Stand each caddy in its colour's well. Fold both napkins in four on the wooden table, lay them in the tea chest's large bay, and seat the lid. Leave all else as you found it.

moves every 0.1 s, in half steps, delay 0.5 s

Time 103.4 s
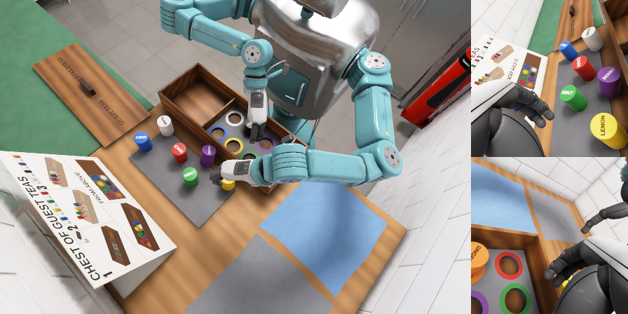C565 R515673360500600500501500400057t515511624i521583626m504583626e457630429 L503669314500600500598500480065t515493624i521413625m504413625e590649320

R418498523500492500500i500501500 L495512518500506500500
R418500523500494500500t500499500i500501500m500501500 L494514516500506500500
R420498522501494502500t500499500m500501500 L494512516
R421498519501494502500t500499500i500501500m500501500 L496512515500502500500
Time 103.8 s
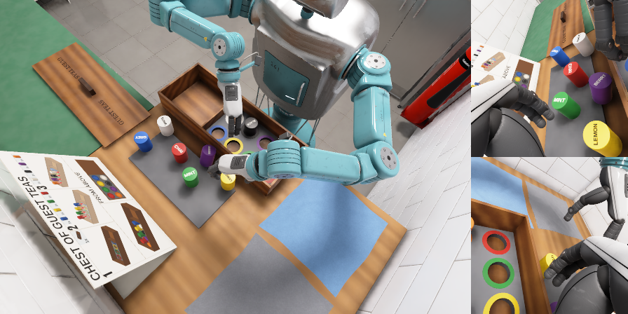C565 R498673365500600499507499400060t515509625i521584626m504584625e447634443 L502671318500600500597500475065t515493624i521413625m504413625e589650320

R422498517502494499500t500499500 L497514512
R424502516502494499500t500499500i500501500m500501500 L496518511
R426508515500494500500e492510536 L496518511
R428516514500494500500t500499500i500501500m500501500 L496518511
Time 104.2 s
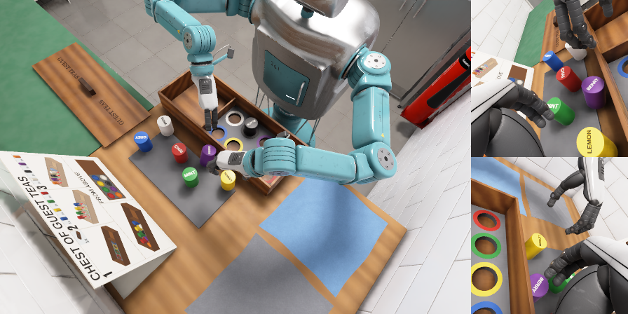C565 R481672370499600499513499401062t515508625i521585626m504585625e442638456 L501673322500600500596500471065t515493624i521413625m504413625e589652320

R429528512500496500500 L496520511
R432536510500496500500 L497522508
R440536509501496502500 L498520505
R450530507t500499500 L498516505
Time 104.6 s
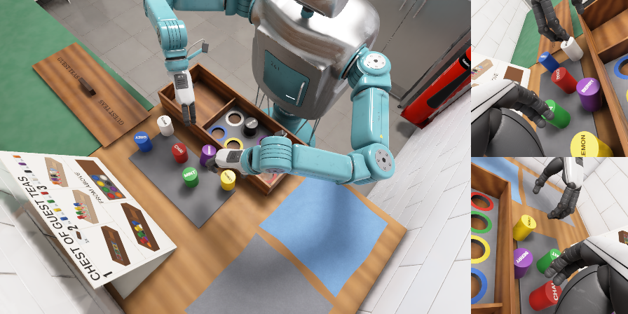C565 R465673373500600500517500401064t515508625i521586626m504586625e439641464 L500677325500600500596500470065t515493624i521413625m504413625e589653320

R463524505500498500500 L500512504
R475516502 L499508503
R487508501
hold
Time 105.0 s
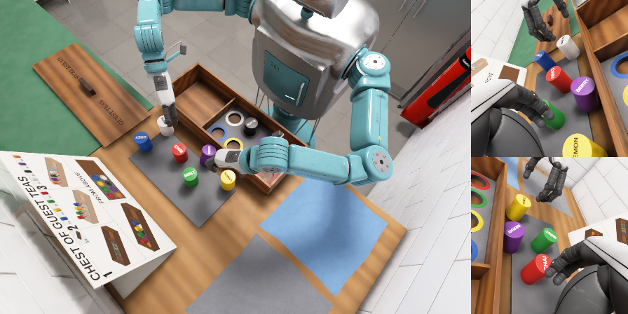C565 R450680376500600500521500402065t515507625i521587626m504587625e438645469 L499681326500600500596500470065t515493624i521413625m504413625e589656320

hold
R502508499 L500508500
R502516499t500501500i500499500m500499500 L500516500t500499500i500501500
R501526502t500504500i500498500m500498500 L502526499m500501500
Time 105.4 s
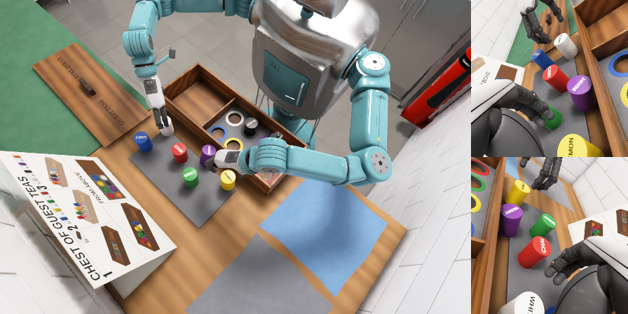C565 R444683376500600500522500402065t515507625i521587626m504587625e438648470 L499683327500600500596500470065t515493624i521413625m504413625e589657320

R499530503500498500500t500501500 L502532499t500498500i500503500m500502500e507510501
R500534500t500502500 L500536500502502499500t500495500i500503500e507512501
R500532500t500507500i500495500m500497500 L500534500t500498500m500502500
R500528500t500501500i500499500m500499500 L500528500500500500500t500496500i500502500
R500516500t500507500i500495500m500497500 L500518500t499500500i500501500
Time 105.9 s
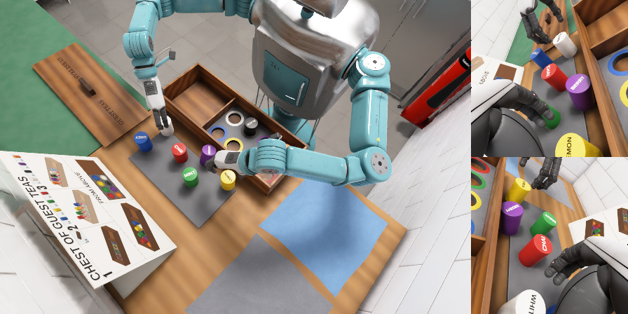C565 R445685376500600500521500402065t515507625i521586626m504586625e438649470 L499685327500600500596500470065t515493624i521413625m504413625e589658320

R500508500t500498500i500501500m500501500 L500508500i500499500
Rm500501500 Lt500501500i500499500
Rm500501500
hold
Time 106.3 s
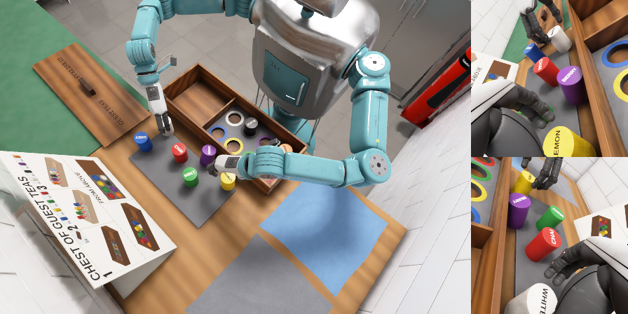C565 R445692376500600500522500403057t515512625i521583626m504584625e438652471 L499692327500600500595500470059t515490624i521416625m504415625e590661320

Rt500502500i500497500m500497500 Lt500497500i500503500m500503500
Rt500508500i500492500m500491500 Lt500492500i500509500m500508500
Rt500512500i500488500m500488500 Lt500488500i500512500m500512500
Rt500511500i500489500m500489500 Lt500489500i500511500m500512500
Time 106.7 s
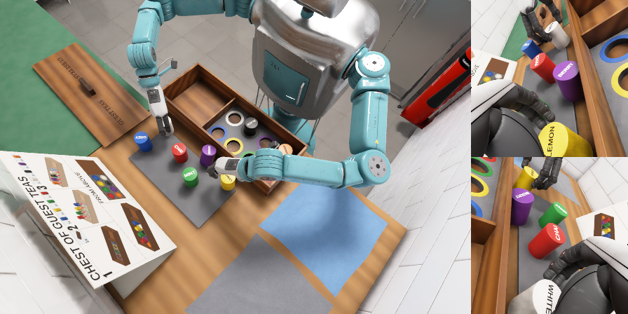C565 R444694376500600500522500403057t515511625i521583626m504584625e438652471 L499694327500600500595500470059t515490624i521416625m504416625e591662321

Rt500503499i500497499m500499499 Lt500498500i500501500m500501500
Rt501508498i500496499m500498499 Lt501493499i500503499m500500499
Rt501515497i500493498m500497498 Lt501486497i500506498m500501498
Rt501515497 Lt501485497i499509498m500504499
Rt501516497i499490498m501493498 Lt501485497i499511498m500507499
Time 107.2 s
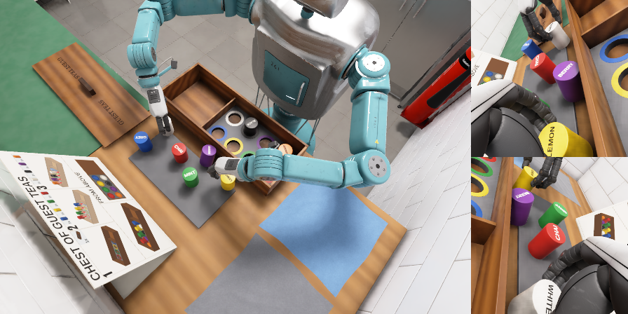C565 R444694376500600500522500403042t515518625i521574626m504575626e438652471 L499694327500600500595500470042t515482625i521425625m504425625e591662321

hold
hold
Lt500485497
hold
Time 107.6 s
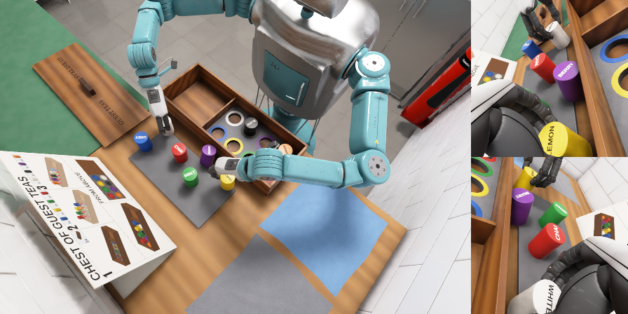C565 R444694376500600500522500403040t515519624i521573625m504575625e438652471 L499694327500600500595500470040t515480624i522425625m504424625e591662321

R500498500
R500488500 L500498500
R500474500 L500494500
R500460500e500476500 L500488500
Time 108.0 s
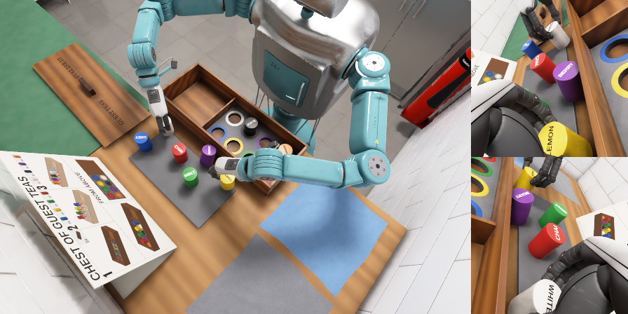C565 R444694376500600500522500403039t515519624i521573625m504575625e438652471 L499694327500600500595500470040t516480624i521426625m504425625e591662321

R503446501 L500484500
R508434503 L500482500
R517428504 L500482500
R534432507 L500480500
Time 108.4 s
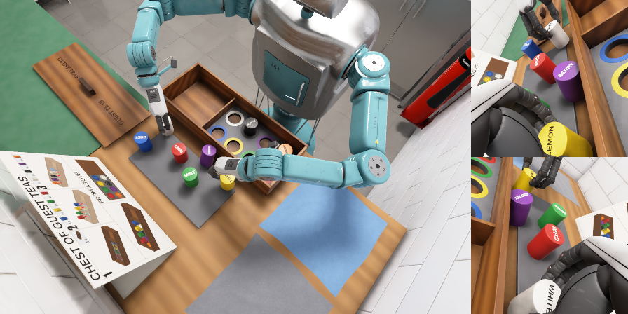C565 R444691376500600500522500403039t515519624i521573625m504575625e438651471 L499694327500600500595500470040t515480624i521426625m504425625e591661321

R551446511 L500478500
R558468512 L500478500
R559488511500502500500 L500480500
R566500510 L500482500
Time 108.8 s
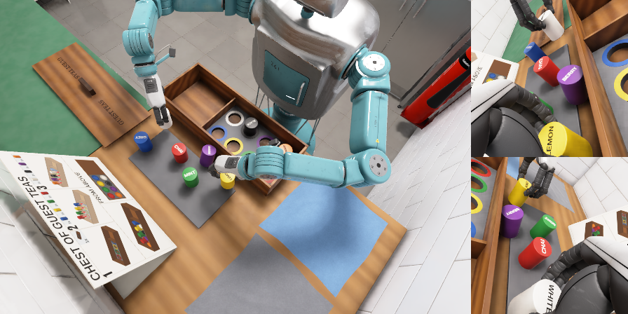C565 R446678377500600500522500403039t515519624i521573625m504575625e438645470 L499690327500600500595500470040t515480624i521426625m504425625e590660320

R575502511500504500500e502484499 L500480500
R579500511500504500500 L500480500
R582498512500504500500 L503480501
R584500513 L503480501
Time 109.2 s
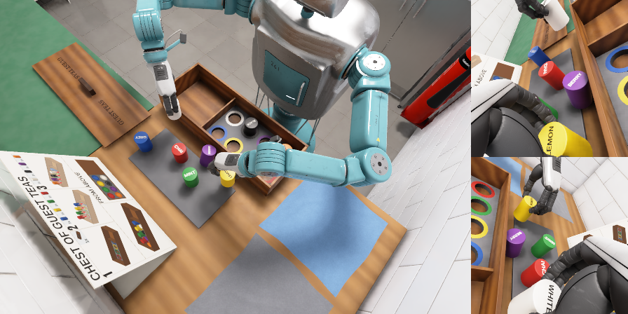C565 R458671379499600500522500402039t515519624i521573625m504575625e439642470 L499686327500600500595500470040t515480624i521426625m504425625e589658320

R583500514500504500500 L503480501
R578500514 L504480500
R574500515501502497500 L505480502
R574508520 L507480501
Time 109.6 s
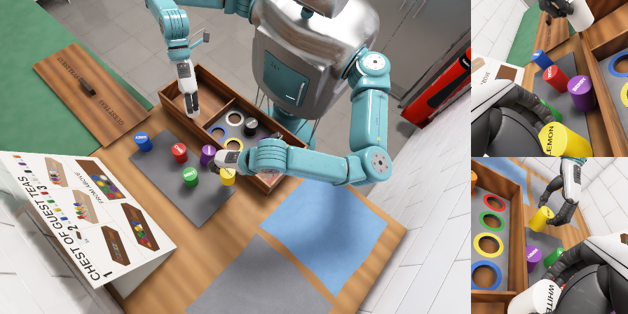C565 R474671382499600500519500402039t515519624i521573625m504575625e439639469 L499682327500600500595500470040t515480624i521426625m504425625e589656320

R569520522t500515497i500490498e509486472 L507482501
R557536521 L507482501
R545550517500500500500 L507480501
R527554512 L507482501
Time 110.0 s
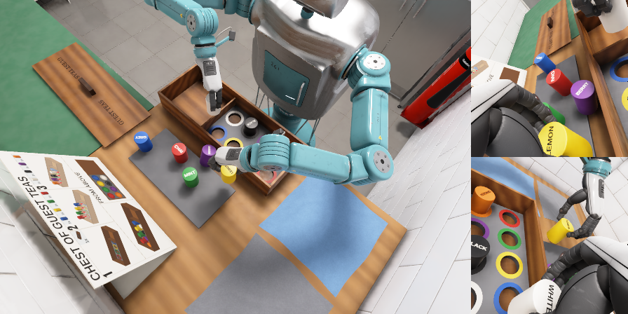C565 R491671385499600500517500401039t515519624i521573625m504575625e440636463 L500677327500600500595500470040t515480624i521426625m504425625e589654320

R511548506 L507486501
R504538500 L504490500
R502530499 L503494501
R500516500
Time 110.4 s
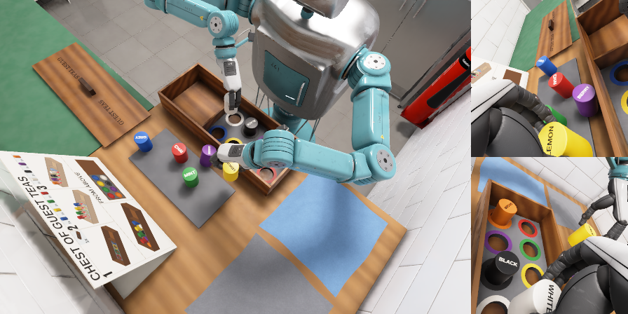C565 R504678389500600500517500401039t515519624i522573625m504575625e441635458 L502673327500600500595500470040t515480624i521426625m504425625e589652320

hold
hold
hold
R500502500
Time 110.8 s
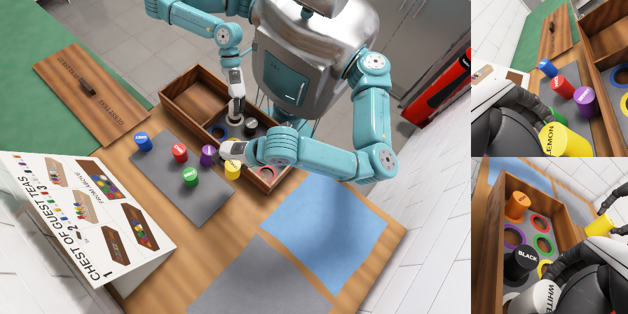C565 R506687389500600500517500401039t515519624i522573625m504575625e441640456 L503671327500600500595500470040t515480624i521426625m504425625e590652320

R500504500
R500508500
R498508501
R498508501
R500508500
R500508500
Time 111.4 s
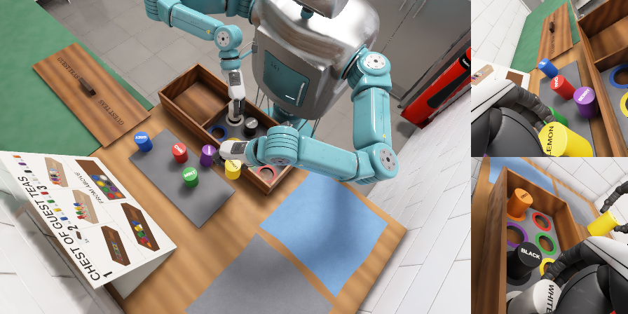C565 R506688390500600500517500401039t515519624i522573625m504575625e441641456 L503671328500600500595500470040t515480624i521426625m504425625e590651320

R500508500
R500508500
R500508500
R500508500
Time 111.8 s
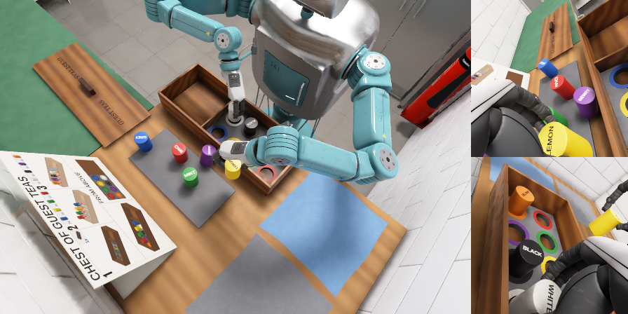C565 R505690390500600500517500401039t515519624i522573625m504575625e441642456 L503671328500600500595500470040t515480624i521426625m504425625e590651320

R500508500
R500508500 Lt499485497m501506498
R500508500
R500508500
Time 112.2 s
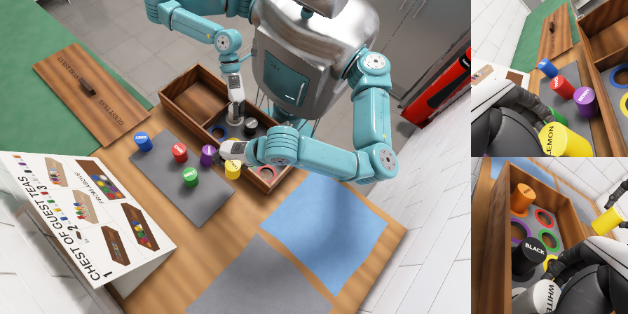C565 R505691390500600500517500401039t515519624i522573625m504575625e441644456 L503671328500600500595500470040t515480624i521426625m504425625e590651320

R500508500
R500508500
R500508500
Rt502516497m500493499
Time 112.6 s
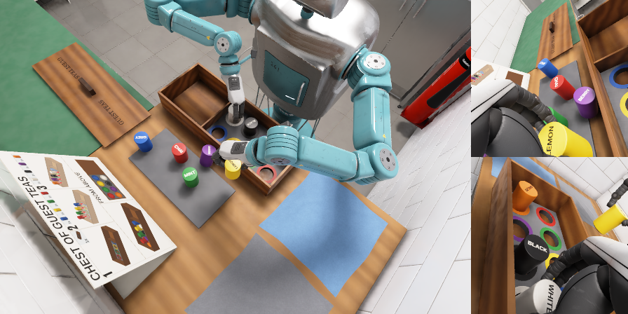C565 R505693390500600500517500401039t515519624i522573625m504575625e441645456 L503671328500600500595500470040t514480624i521426625m504425625e590652320

R500500500
Lt502485497
hold
hold
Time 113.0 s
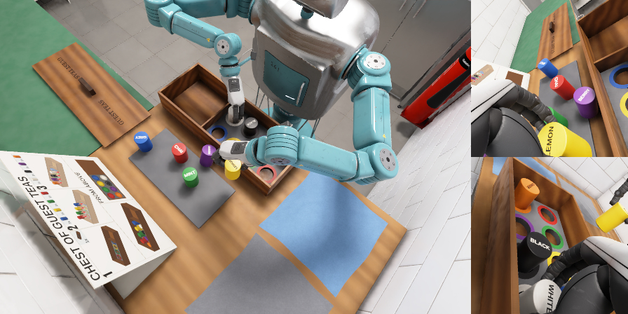C565 R505695389500600500517500401039t515519624i522573625m504575625e441646456 L503671328500600500595500470040t514480624i521426625m504425625e590651320

hold
hold
Rt501513498i499493499m500495499
Rt500505500i500497500m500498500
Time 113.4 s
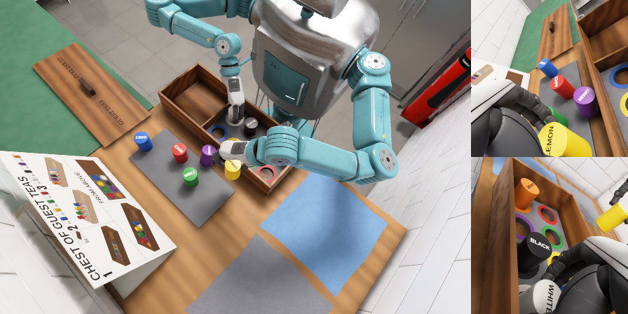C565 R505695389500600500517500401039t516519624i522573625m504574625e441646456 L503671328500600500595500470040t514481624i521426625m504425625e590652320

Rt500499500i500501500m500501500
Rt500499500i500501500m500501500
Rt500498500i500502500m500502500
Rt500498500i500502500m500502500
Rt500496500i500505500m500505500
Rm500504500
Rm500502500
hold
Ri499501500
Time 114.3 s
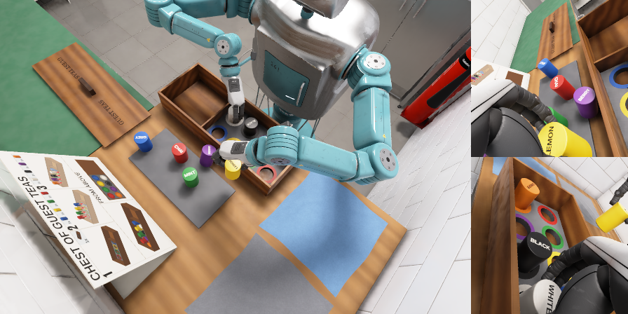C565 R505695389500600500517500401045t515516624i522575625m504577626e441646456 L503671328500600500595500470040t514481624i521426625m504425625e590652320

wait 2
R500486500 L502500504
R500470500 L502500510
R500458500 L504500518
R496450500i500501500m500501500 L503500523t502485497
R477446497 L502498530
